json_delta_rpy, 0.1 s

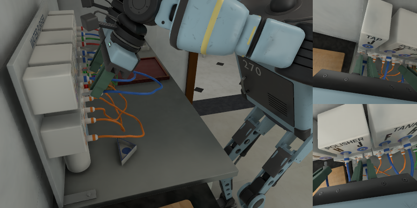R 685 -49 1138, 55 -4 -83, -14 -99 -4, 13. L 707 78 1138, 54 -11 -83, -13 -99 4, 13. Base. Camera 772 548 1409, -34 -76 -56, -92 40 1

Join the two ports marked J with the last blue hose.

{"right": {"position": {"x": 3.3, "y": -1.0, "z": -0.4}, "grip": 0.00}, "left": {"position": {"x": 0.6, "y": -0.3, "z": 0.0}, "grip": 0.00}}
